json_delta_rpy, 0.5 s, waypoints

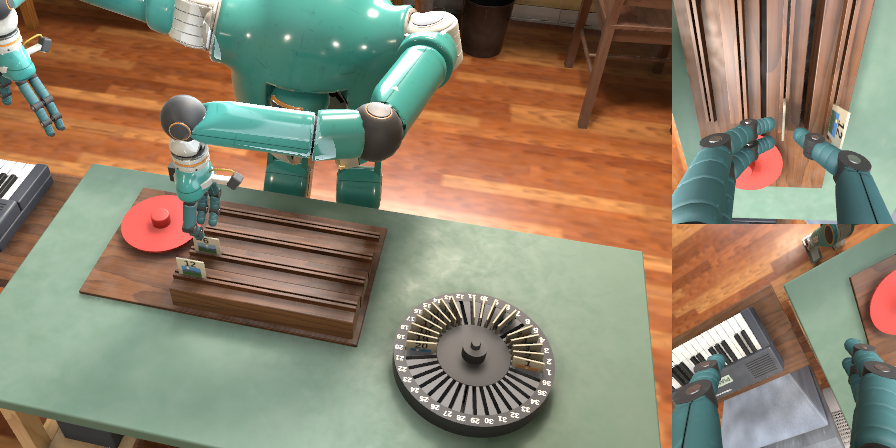R 273 -522 192, 0 0 -100, 48 88 0, 126, tips 0 -75 146, 12 74 147, -12 74 147. L 456 -138 121, 0 0 -100, 100 -9 0, 19, tips 0 19 146, 12 -17 147, -12 -17 147. Base. Camera 1322 217 1039, -70 -9 -71, -14 99 0

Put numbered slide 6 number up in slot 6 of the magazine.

{"right": {"position": {"x": -0.1, "y": -0.2, "z": -0.1}, "index": {"index_x": 0.0, "index_y": -0.1, "index_z": 0.0}, "middle": {"middle_x": 0.0, "middle_y": -0.1, "middle_z": 0.0}}, "left": {"position": {"x": -0.7, "y": 2.0, "z": -22.6}, "rotation": {"roll": 0.1, "pitch": -0.2, "yaw": 0.0}, "grip": 0.05, "thumb": {"thumb_x": 0.0, "thumb_y": -6.0, "thumb_z": 0.0}, "index": {"index_x": 0.0, "index_y": 5.0, "index_z": 0.0}, "middle": {"middle_x": 0.0, "middle_y": 6.0, "middle_z": 0.0}}, "base": {"forward": -0.1, "left": 0.2, "turn_left": 0.0}}
